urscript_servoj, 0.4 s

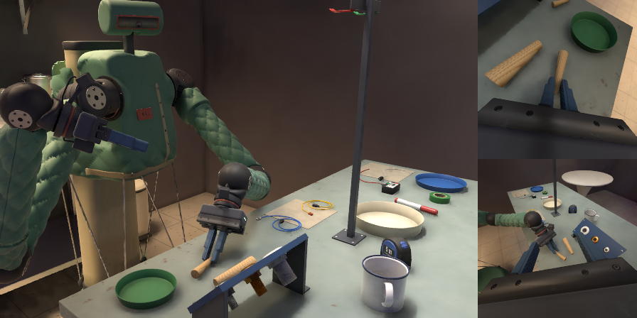R joints 17 46 35 115 -81 95 -38, 608 -566 302, 59 69 -41, 80 -57 19, 75. L joints 52 -6 -62 86 -127 67 -10, 697 -441 16, 9 -71 -70, -99 -13 0, 12. Torso joints 524. Camera 1184 -1162 501, -48 84 -27, 87 50 0
servoj([0.3042, 0.7989, 0.6146, 2.0146, -1.4210, 1.6651, -0.6546]) # right
rq_move(81) # right
servoj([0.9118, -0.1080, -1.0745, 1.4932, -2.2102, 1.1774, -0.1724]) # left
rq_move(227) # left
set_torso([0.524])

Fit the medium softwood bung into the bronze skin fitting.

servoj([0.3025, 0.7977, 0.5545, 1.9700, -1.3845, 1.6931, -0.7058]) # right
rq_move(93) # right
servoj([0.9302, -0.1030, -1.0390, 1.5082, -2.1191, 1.1697, -0.2477]) # left
rq_move(234) # left
